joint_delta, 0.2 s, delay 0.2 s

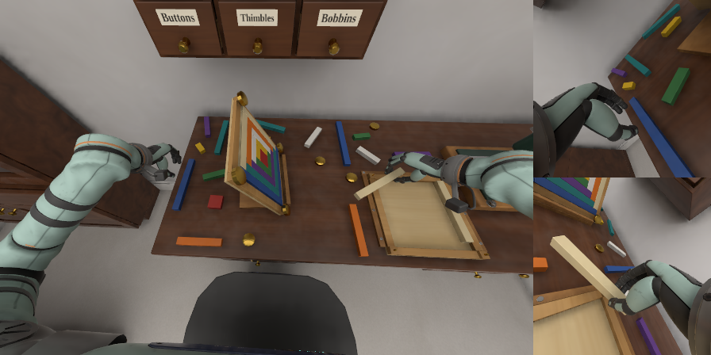R joints 4 77 3 122 92 -51 9, 470 -329 79, 13 9 -99, 82 56 16, 15, tips 13 25 104, 20 52 105, 6 52 105. L joints 21 55 -4 133 72 -106 74, 470 291 76, 0 0 -100, -100 1 0, 34, tips 13 -16 104, 18 -62 105, 4 -63 105. Torso joints 168. Base. Head 3 46. Camera 202 4 505, 50 4 -87, 5 -100 -1

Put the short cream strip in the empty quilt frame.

R342468641461375524654485t502515496i499492498m499493497 L502501501501503497502500t500500500i500500500m500500500 T499 B500500500
